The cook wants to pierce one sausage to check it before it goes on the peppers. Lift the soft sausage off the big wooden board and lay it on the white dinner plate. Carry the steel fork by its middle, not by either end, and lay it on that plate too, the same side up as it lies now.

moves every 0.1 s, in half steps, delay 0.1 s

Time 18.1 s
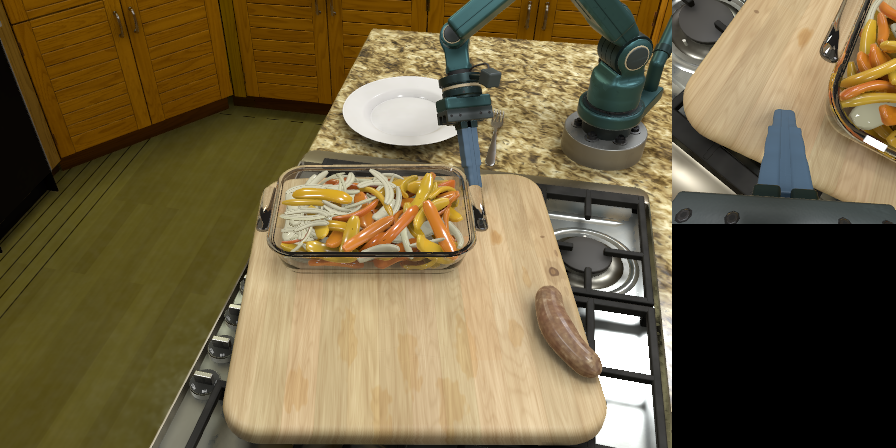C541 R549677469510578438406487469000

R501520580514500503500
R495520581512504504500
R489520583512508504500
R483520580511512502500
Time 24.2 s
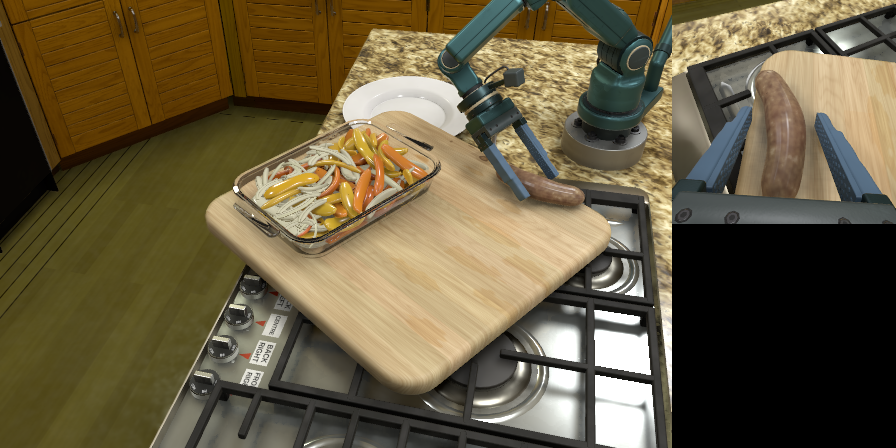C541 R574675462552562441425500433066

hold
hold
hold
R498500501500500500465
hold
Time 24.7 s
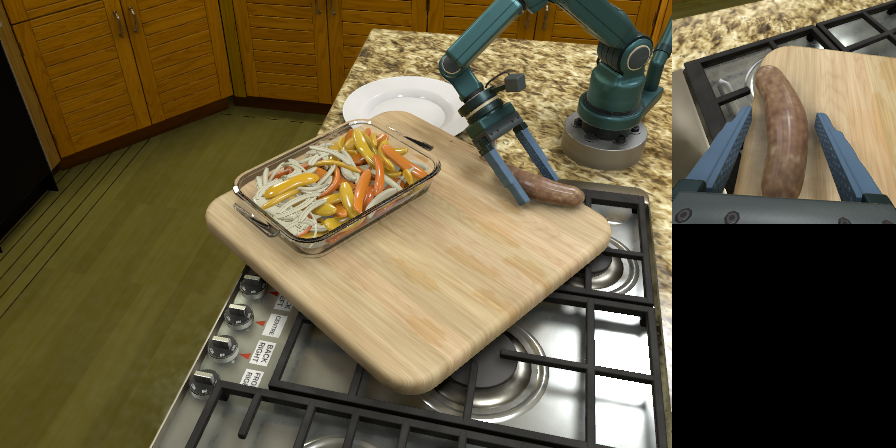C541 R574676462552562441425500433066

hold
R500500500
hold
hold
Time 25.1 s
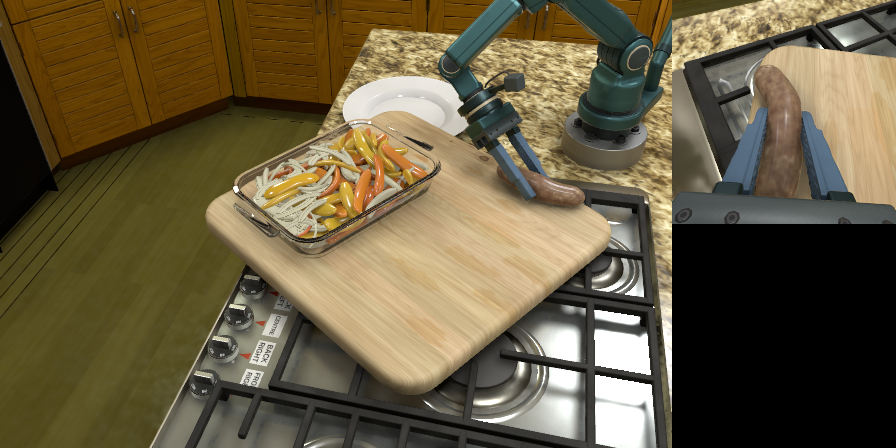C541 R574676462552562441425499433032

hold
hold
R500500500500500500497
hold
R500500500500500500497
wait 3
R500496500500500500497
R499486503
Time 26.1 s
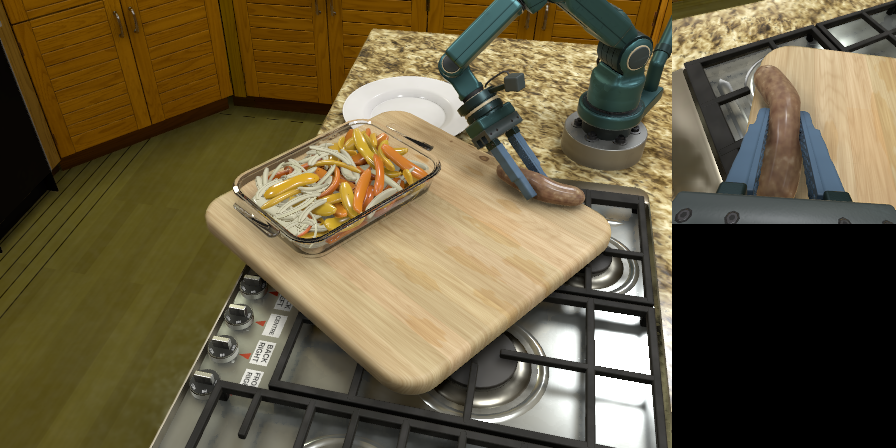C541 R574676462552562441425499433027

R495468508497502499500
R490448514494506499500
R479434530494512499497
R467428552496520500500
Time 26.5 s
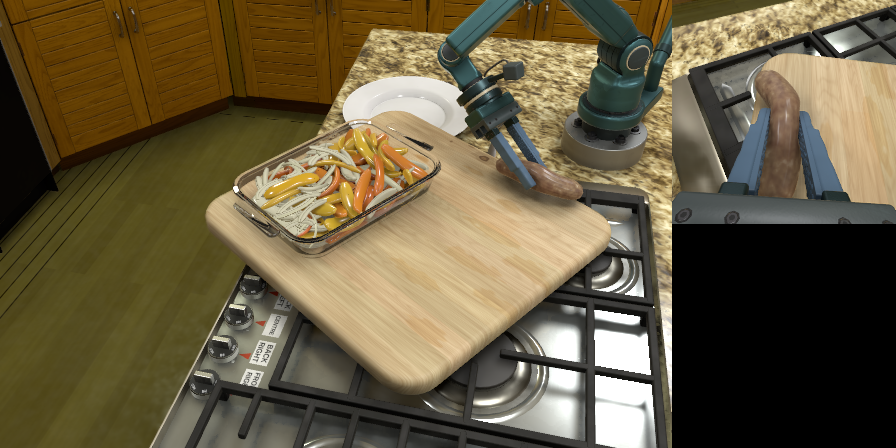C541 R572669464551560438423498436026

R453436575500530500500
R442452592504538500500
R438472599506542498500
R436488600506544498500
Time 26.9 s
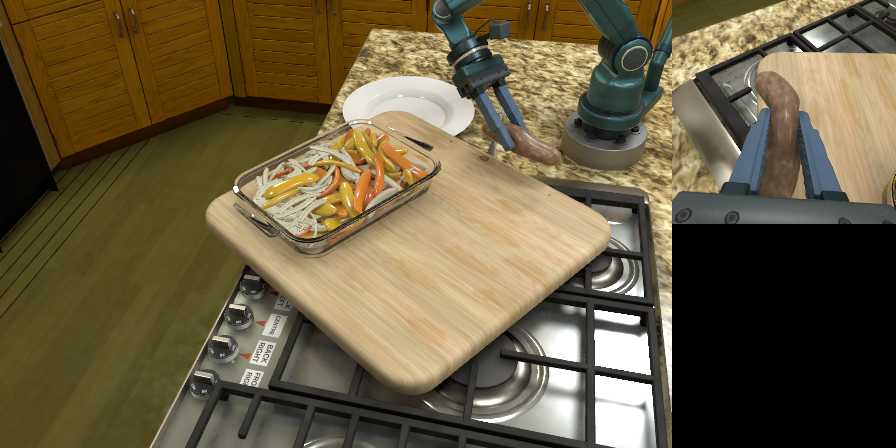C541 R564660478538561430412499452026

R438500599505546497500
R438506597503546498500
R440506596503546498500
R441506593502546499497
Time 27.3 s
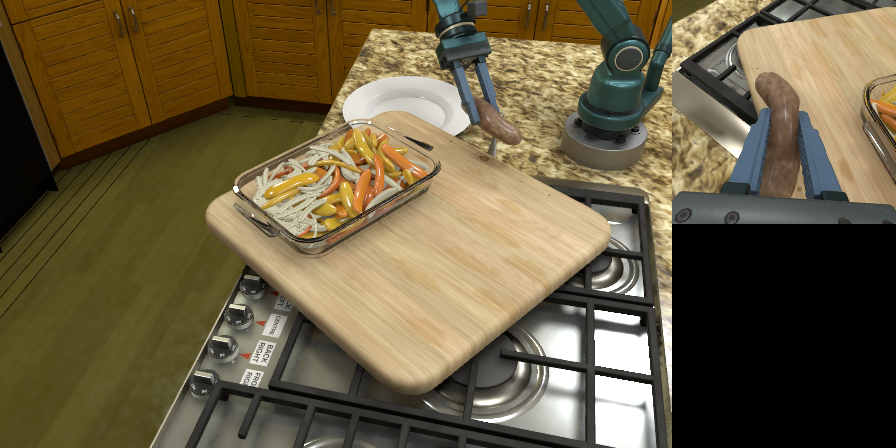C541 R553660494519562424403501476026

R442506592502548499500
R442506592501548502500
R441506593501548502500
R441506593501546502500
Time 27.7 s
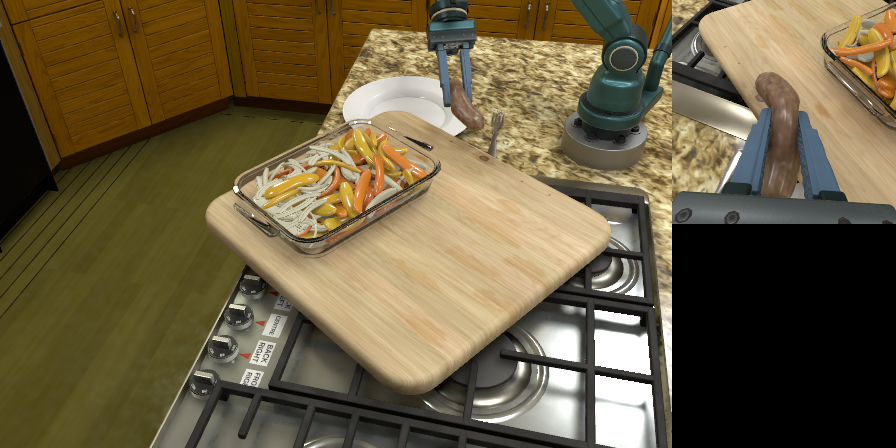C541 R544661509498563422400501503024

R439506594499546503500
R438506597499546503500
R438510599500548504500
R436514600500548504500
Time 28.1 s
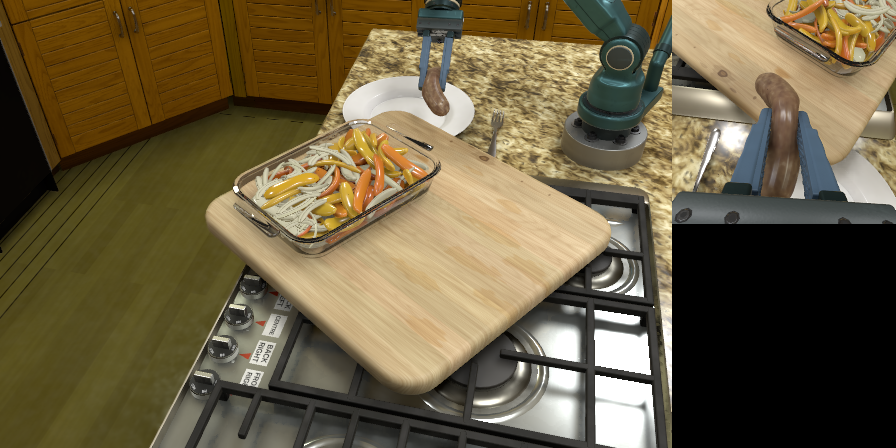C541 R534662525477562425404500529024

R433524603500548504500
R432536605500546504500
R436546600501544502500
R445554588501538502500
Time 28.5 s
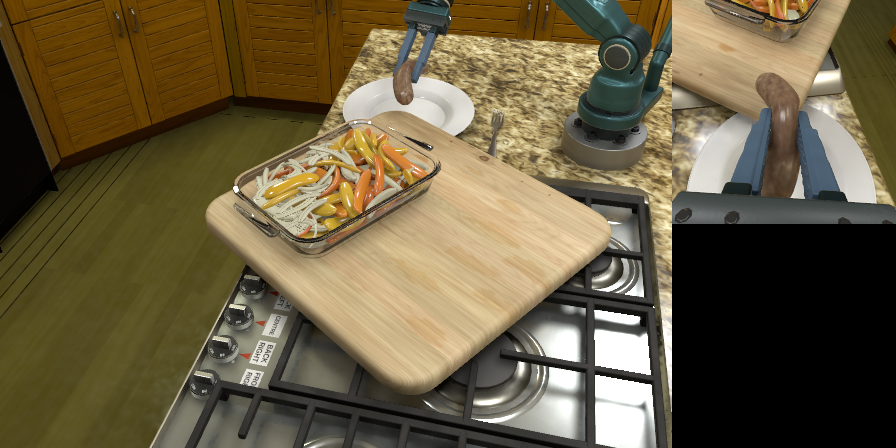C541 R523667542457562434415498553024

R456552569500532500500
R468544549500524500500
R480530532500516500497
hold
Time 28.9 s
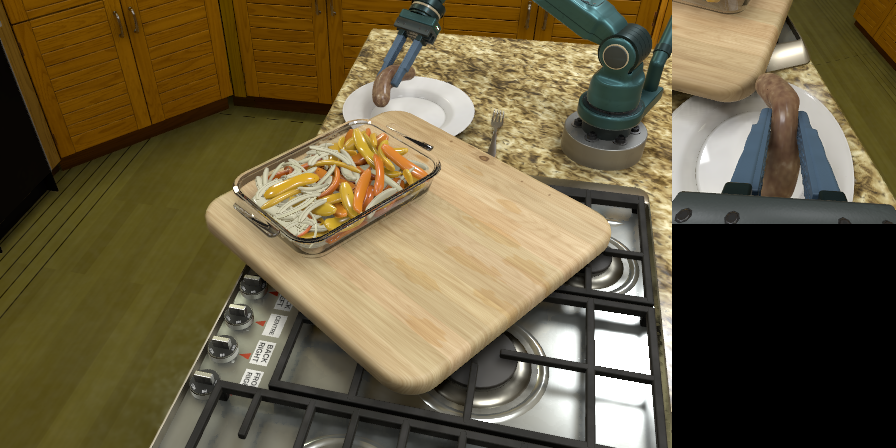C541 R517675552447561441424498565023

R495508508
R499502503
hold
hold
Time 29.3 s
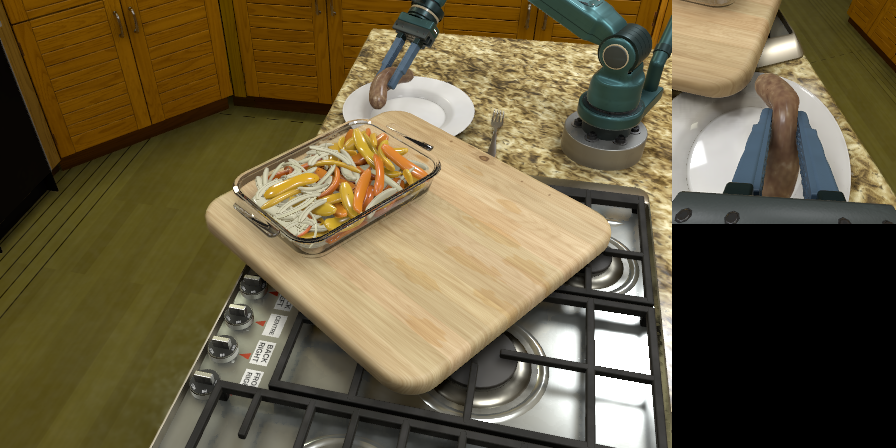C541 R516676553446561442425498567023

hold
hold
R500512500
R500526500
R500548500
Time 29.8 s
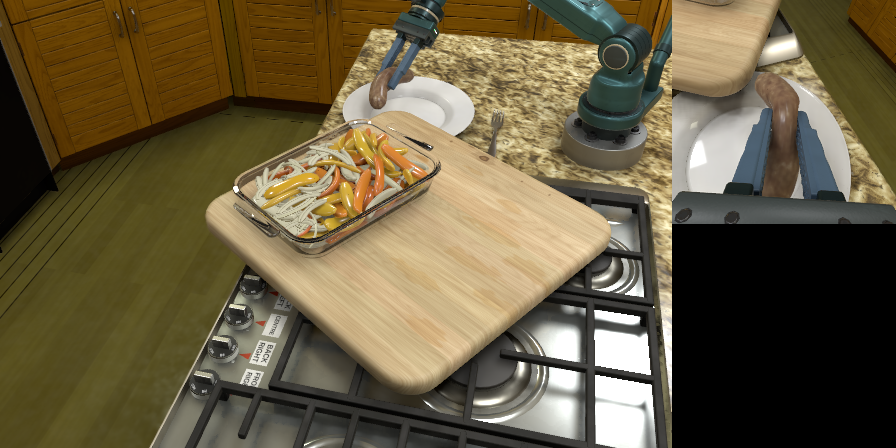C541 R516678553447562442425498567023

R500560500
R502562499
R500552500501500502500
R500542500
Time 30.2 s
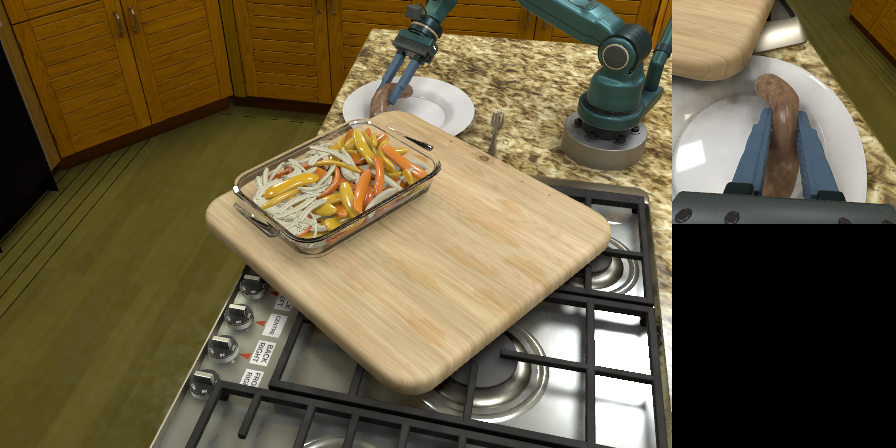C541 R516687553446561442425498566023

R500532500
R500520500
hold
hold
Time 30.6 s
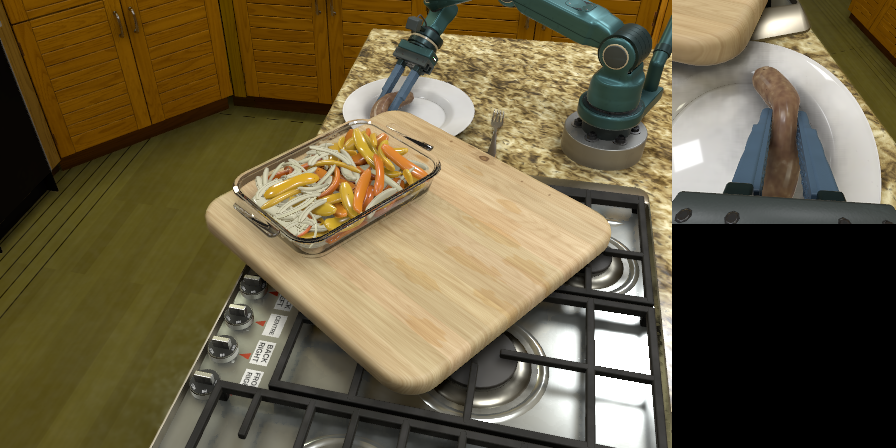C541 R516691553446561442425497567023

hold
R502502499502500499529
hold
hold
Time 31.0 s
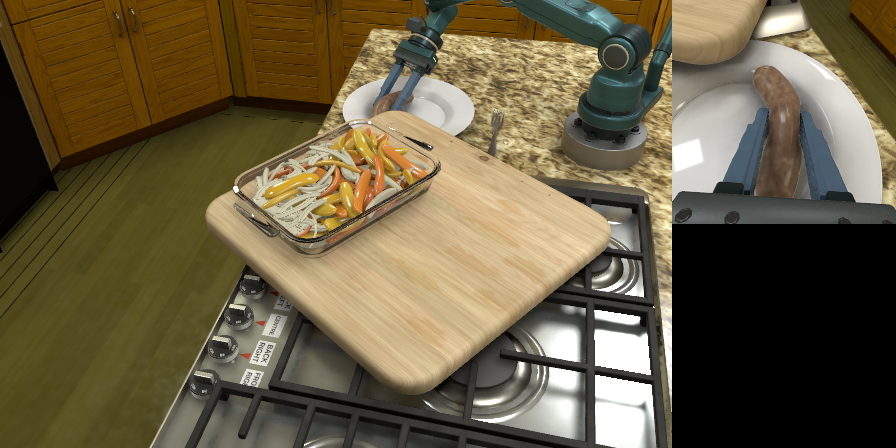C541 R516691552446562443425497567052

hold
R498498501
R499484503
R501466502
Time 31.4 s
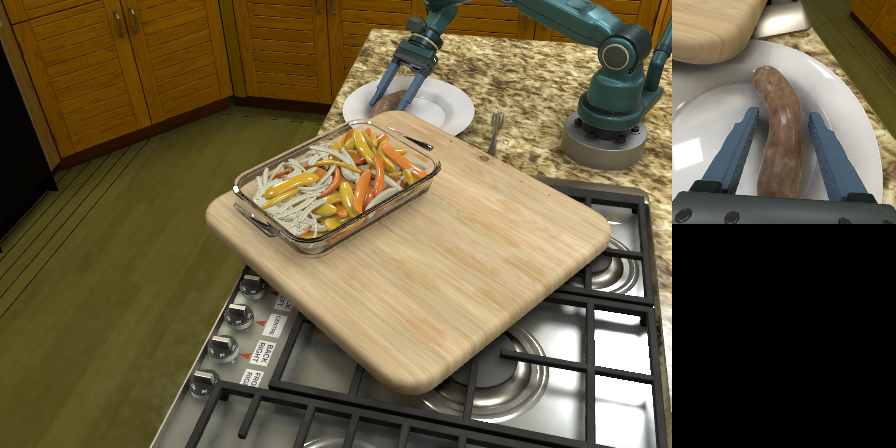C541 R516691553446562443425497566052

R502436503503498501500
R503412501504496500500
R499392491510492501500
R495388474514488500500
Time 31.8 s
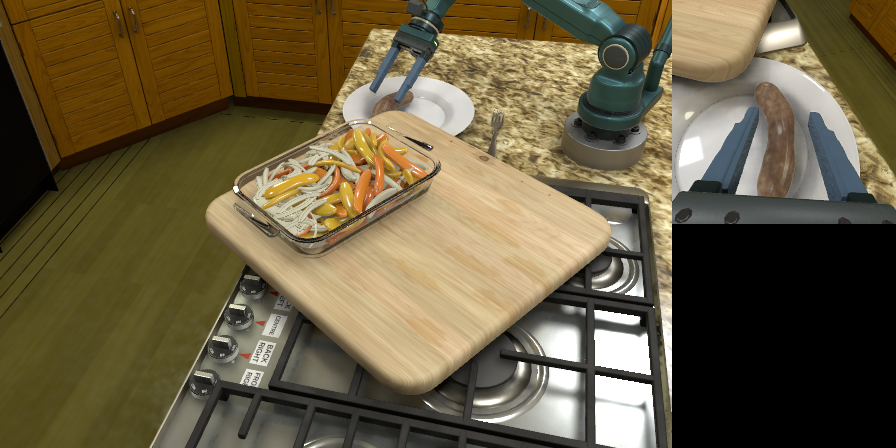C541 R517678553447563443424495565052

R487406442516480499500
R476432411517476496500
R468462387516474495500
R464482378516474495500
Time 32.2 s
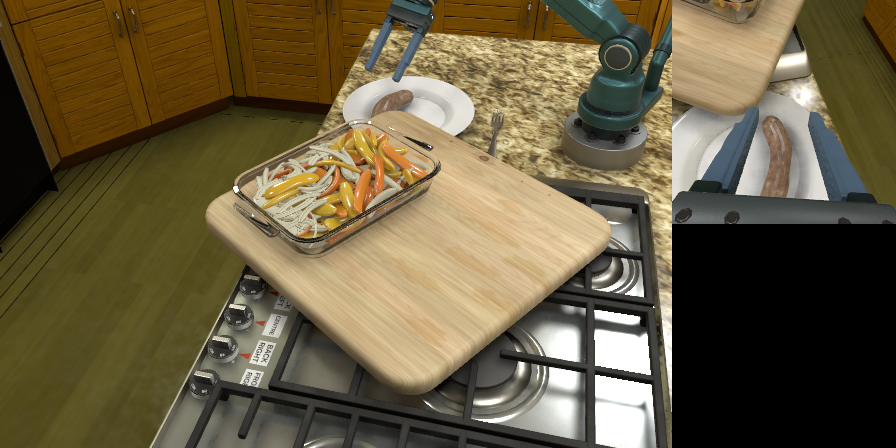C541 R513665541455570444417491555052

R465496380516476495500
R466500388515480497500
R473500410513484499500
R479500435510488501500
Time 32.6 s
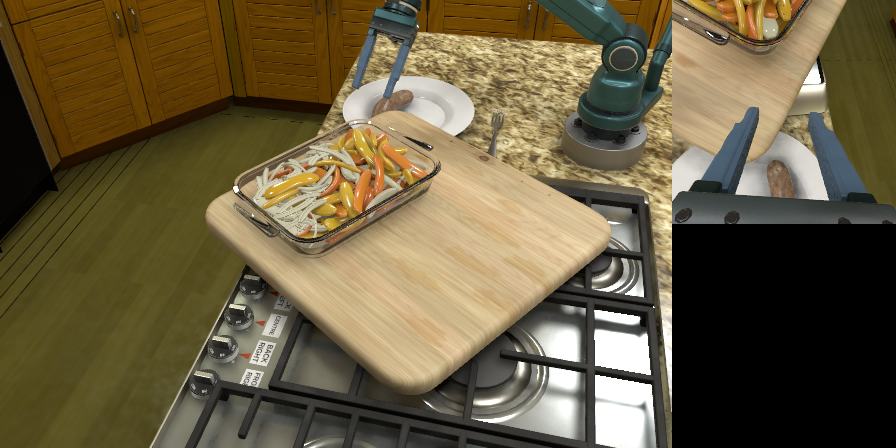C541 R508665522464576446410488543052

R490500462
R495500482
hold
hold
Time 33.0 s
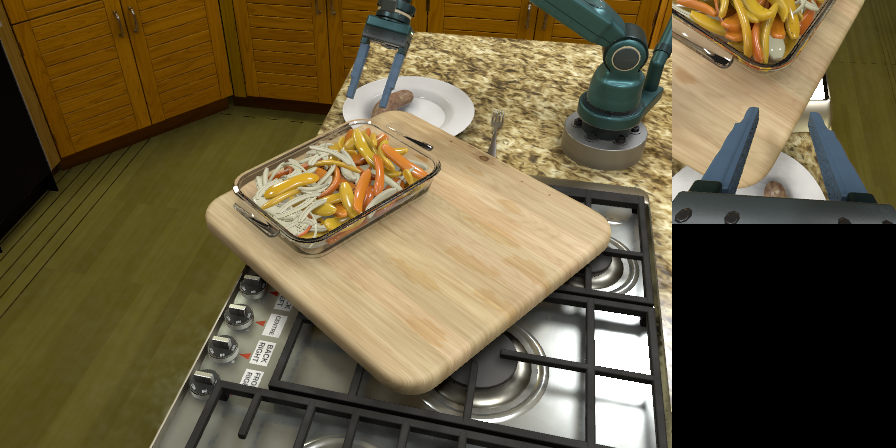C541 R506665517466577446409487540052

hold
R498512497500500500460
R495526492500500500460
R491544487500500500460
R489552483500500500487
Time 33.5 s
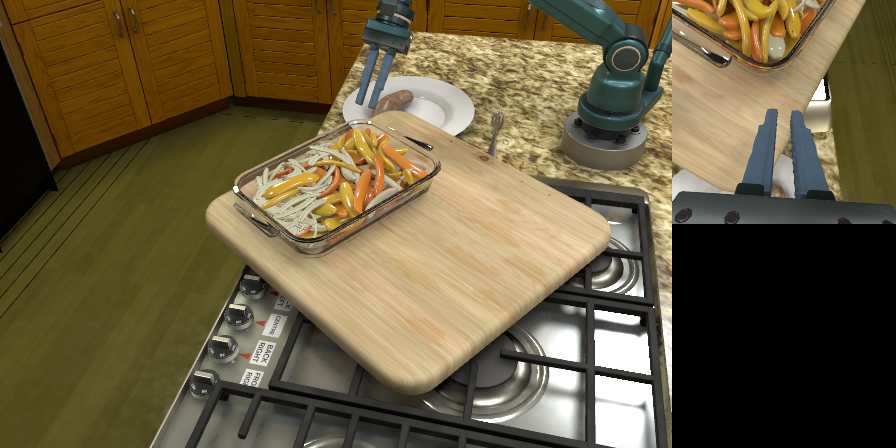C541 R506668516465577446409487540000

R490550485
R492542488
R497536492502500499500
R501534494503500498500
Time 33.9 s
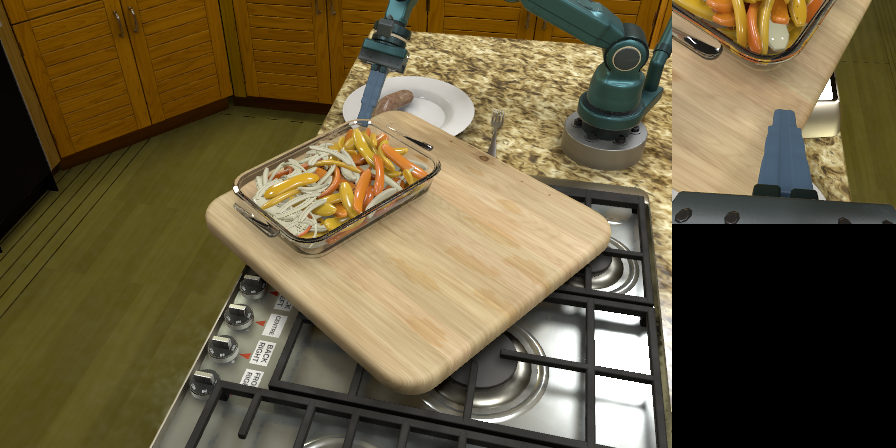C541 R504676514466577446409487540000

R507530496502498496500
R508526495501498494500
R518526491503494493500
R529528486505490492500
R545526481505482492500
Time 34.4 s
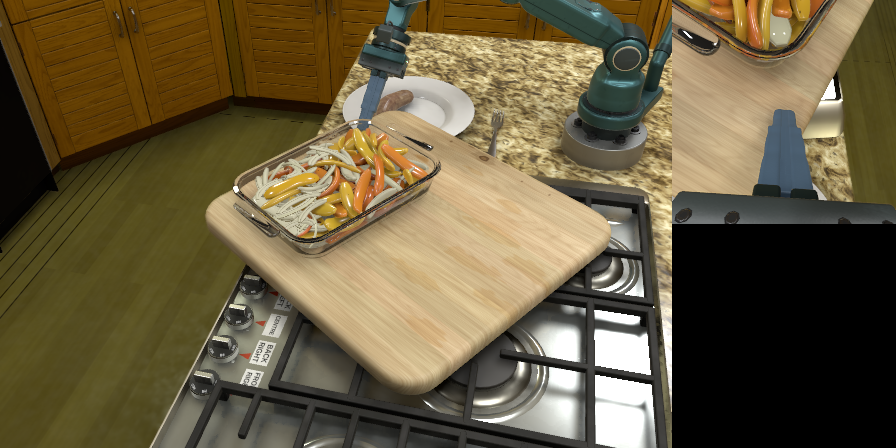C541 R505677513466578447409487539000

R557526478506476491500
R569526475507472493500
R578526474509468492500
R583524473508468495500
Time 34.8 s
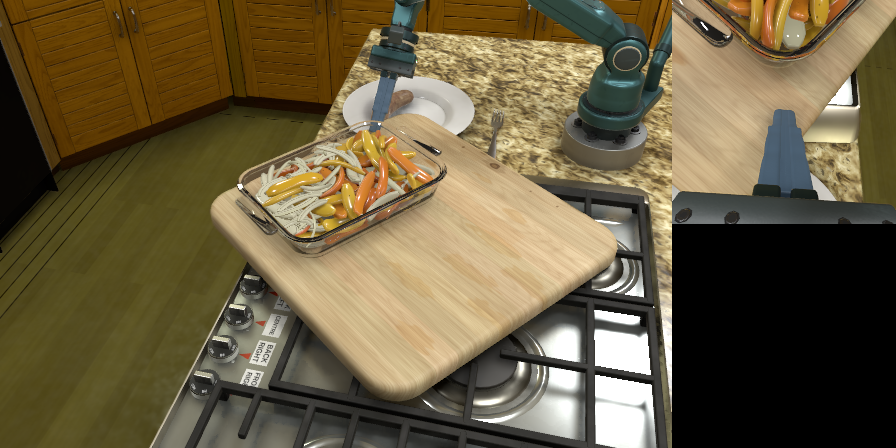C541 R513677510473579445405488528000

R585524474508466495500
R585524474508466495500
R586524471507466496500
R585522469505466497500
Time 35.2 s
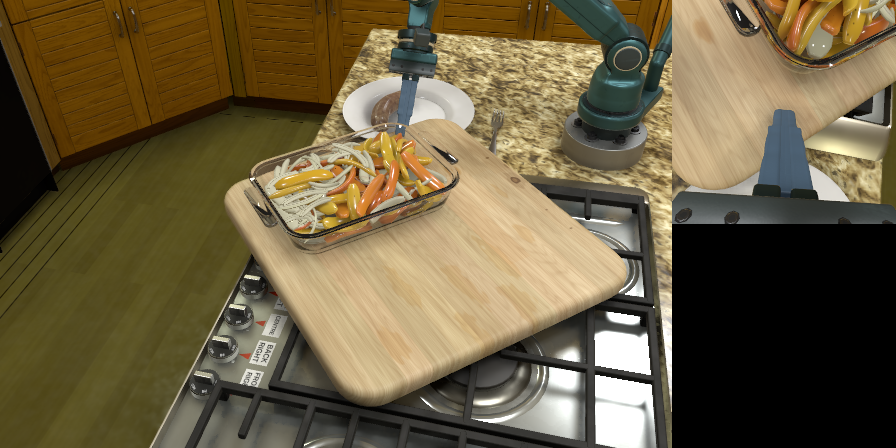C541 R525677506483581444401488511000

R584522468505466497500
R581522463503466498500
R577522457502468496500
R573520451501468497500
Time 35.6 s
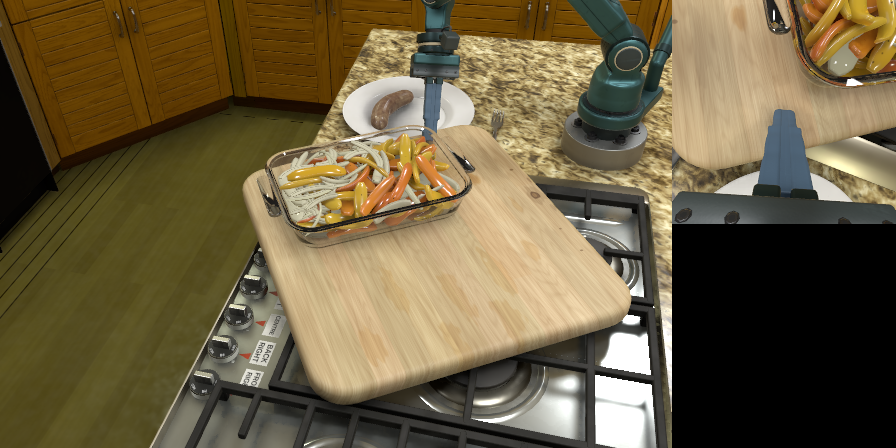C541 R537677501493582443401487494000

R568520447501468497500
R561520439499470498500
R554520432499472498500
R544520424497476499500
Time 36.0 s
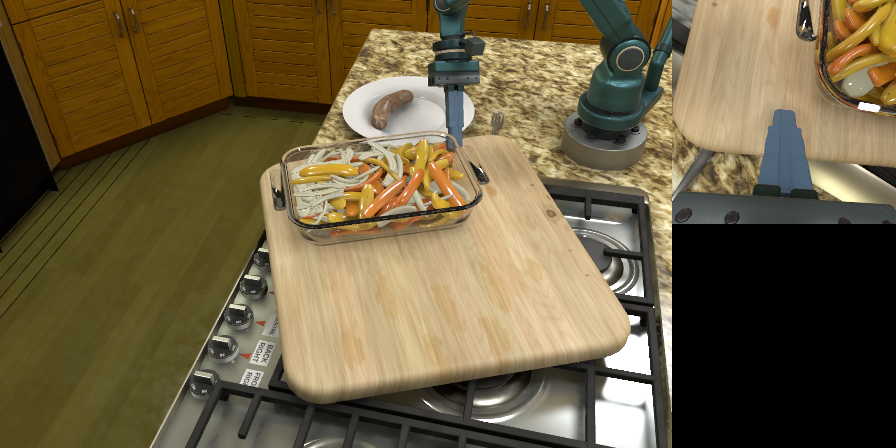C541 R547677493503582442403488478000

R535520421496478500500
R524520418496482500500
R515520416494486499500
R506520413494492499500
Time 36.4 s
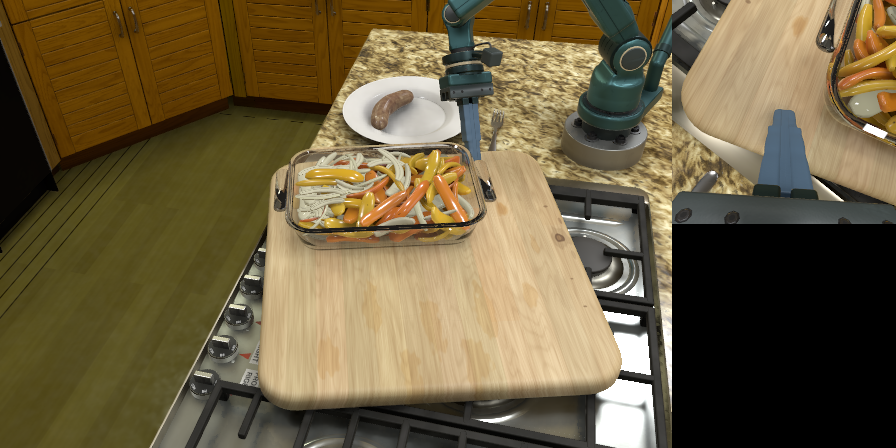C541 R552677481510580441406487467000

R499520413493496500500
R493520412493500500500
R488520415493502500500
R485520422493504500500
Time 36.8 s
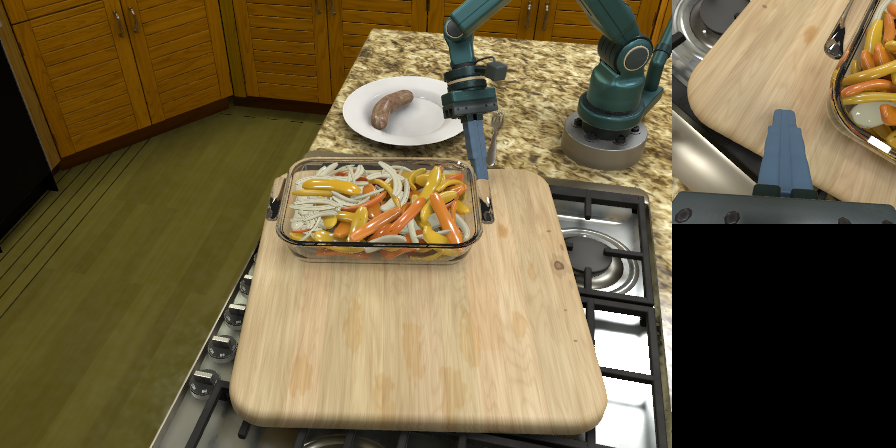C541 R552677468512577438407487466000

R485520429494506499500
R485520443496506500500
R487518458
R492508477498502501500
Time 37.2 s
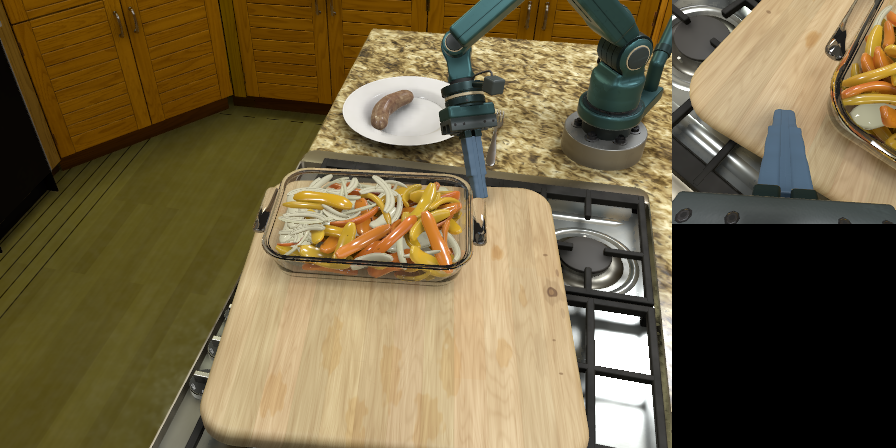C541 R549677458511574434406487469000

R495496492500502500500
R491488508501504497500
R484480522502510496500
R463474543507520496500
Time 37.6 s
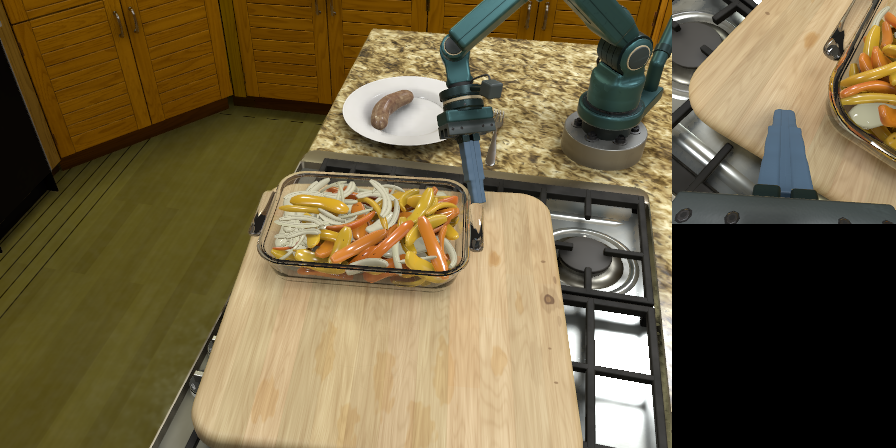C541 R548676457511574434405488471000

R441470557511532495500
R413474553511544495500
R392482546511554498500
R377492534507560500500
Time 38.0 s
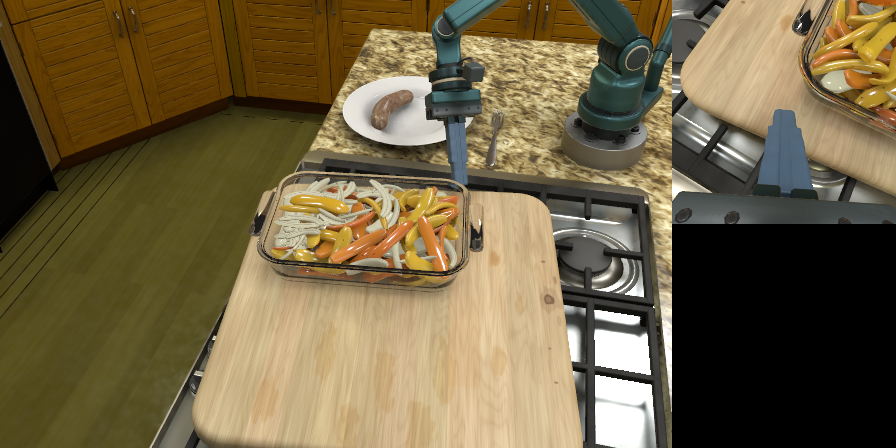C541 R538671466501577437401492489000

R369498525506562501500
R365500520502562503500
R366500517500562504500
R372502516498558508500
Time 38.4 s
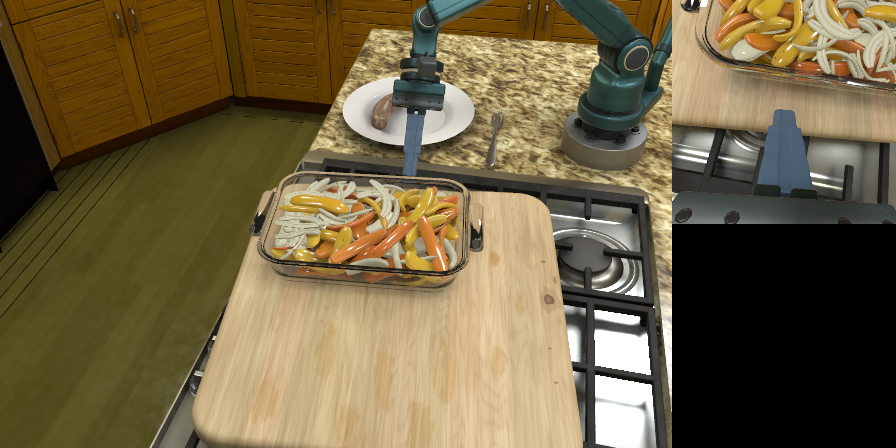C541 R517671470480579442403492523000

R382502512497554509500
R404502509497542509500
R429500508497532509500
R457500504
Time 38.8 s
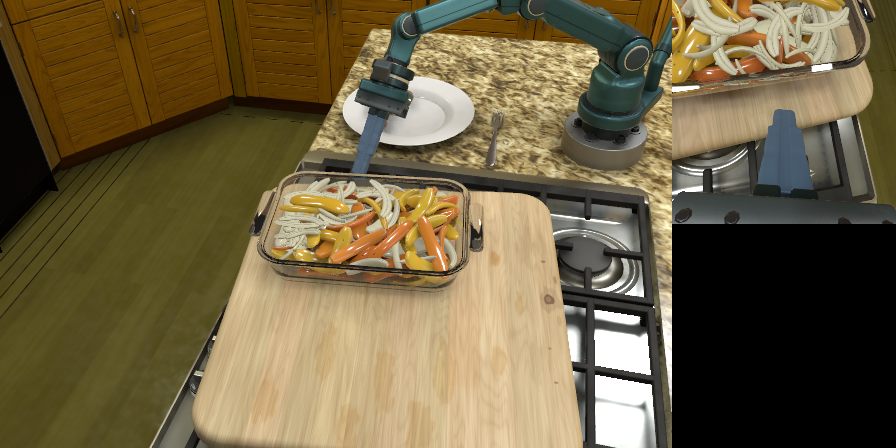C541 R498671472461577450414489549000

hold
R493500500
hold
hold
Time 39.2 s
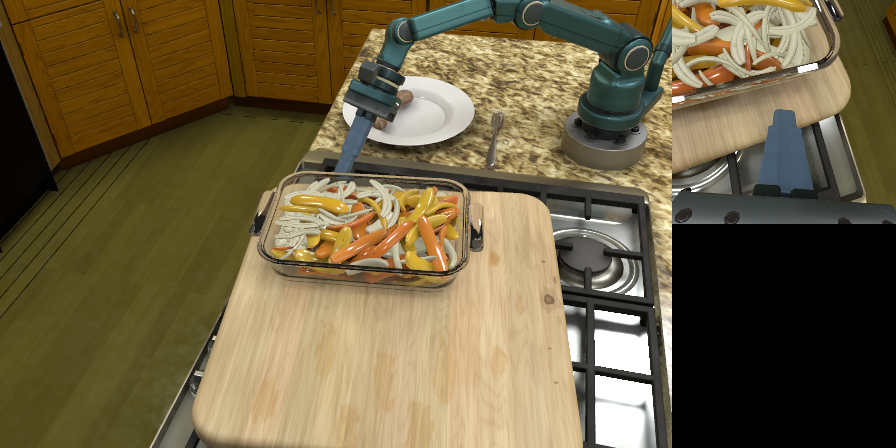C541 R495671473457576452417487554000

R494508494500504500500
R488518489500508500500
R484524482498510501500
R484528482498510501500
R490532488500506500500
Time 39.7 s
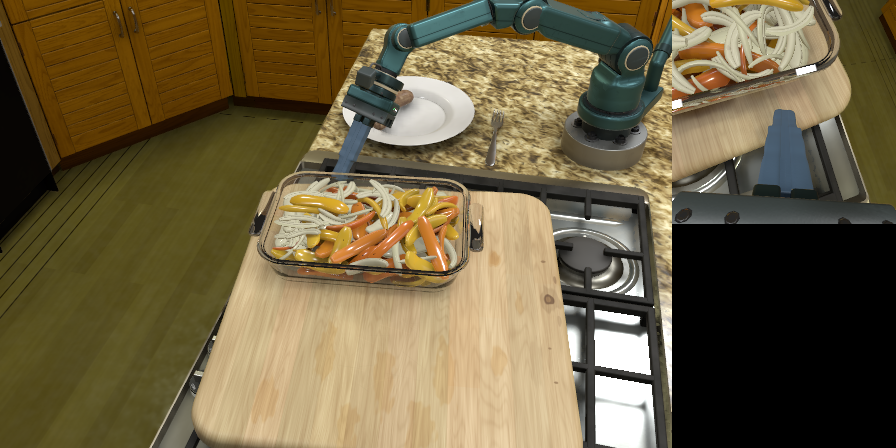C541 R493674471455576453419487557000

R497536492502502496500
R504532495504500495500
R510532494503498493500
R519532488505494492500
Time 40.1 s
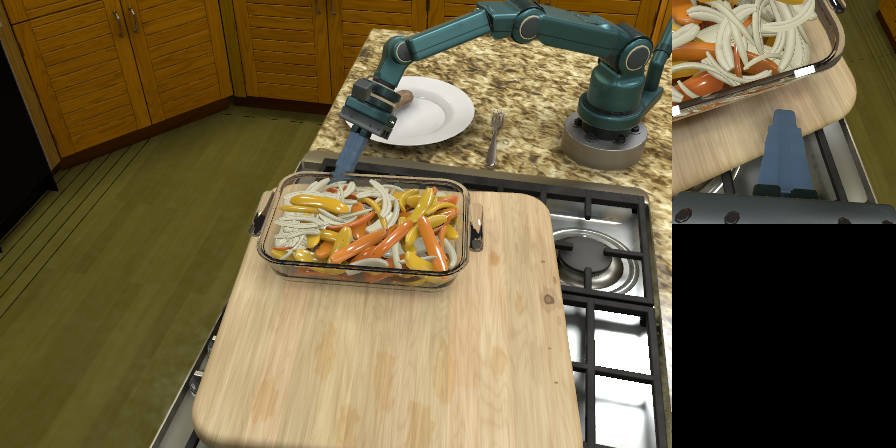C541 R492677470454576454420487559000

R528532480503486491500
R540532467505476490500
R552532455505468490500
R556532447505462492500
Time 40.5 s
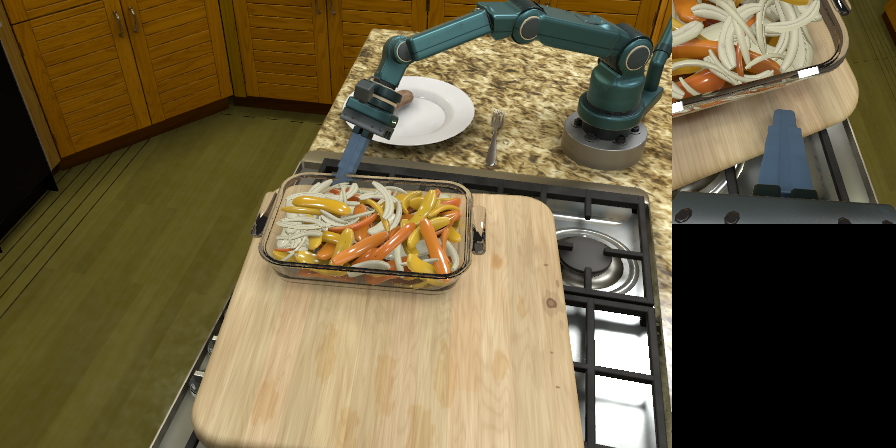C541 R494677467458577452416487553000

R560532442503458493500
R560530438501456494500
R560530435498456497500
R557530437495458496500
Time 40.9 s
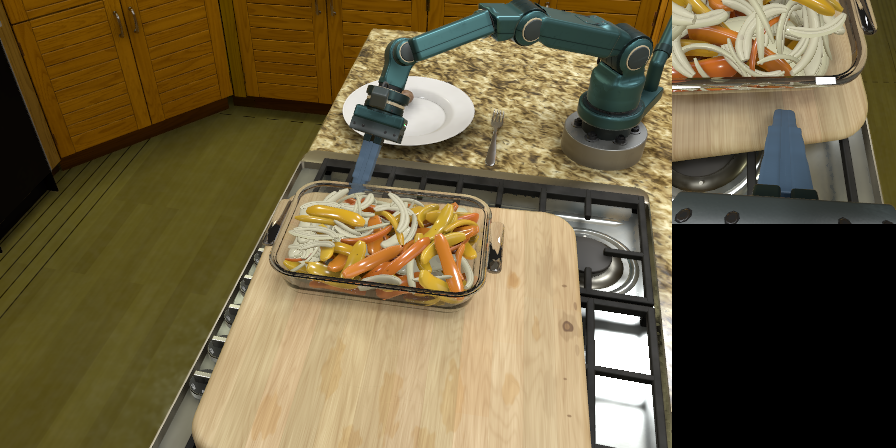C541 R501677459469577444407487534000

R552530440493462497500
R544528450493468497500
R535526458493476497500
R520512475494486499500
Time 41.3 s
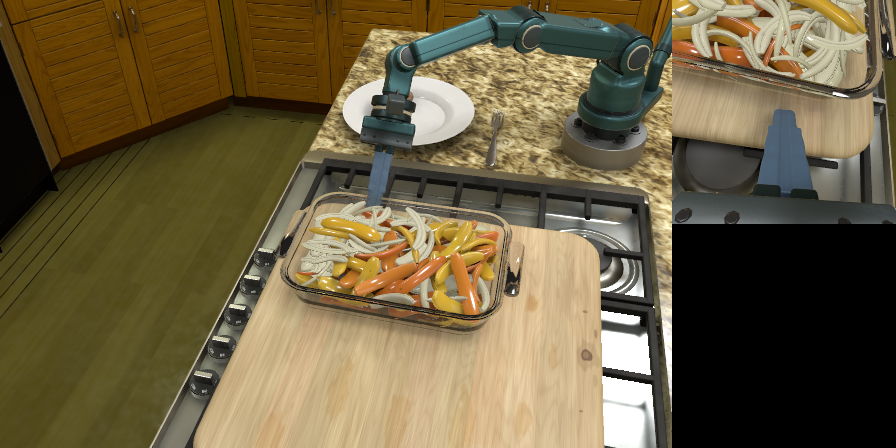C541 R508677451479574436402487517000

R509498492497492499500
R509488506
R516480521
R529468541501496497500
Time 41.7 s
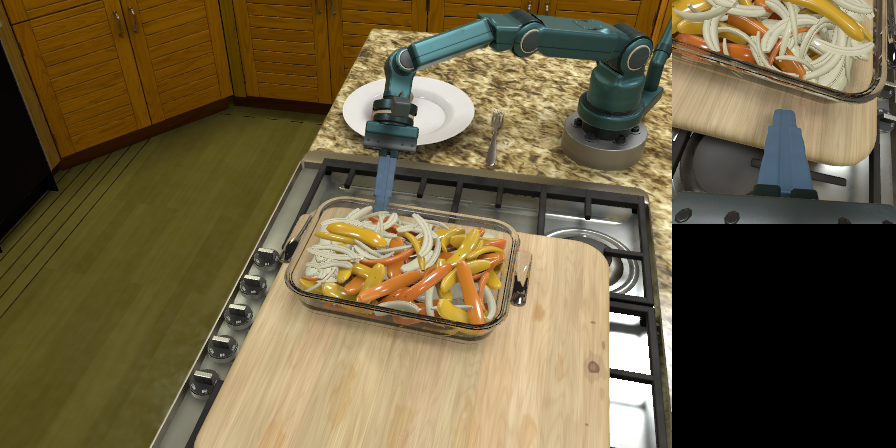C541 R510676449482572433402488513000

R540468555501496494500
R535474547
R522486526502498496500
hold
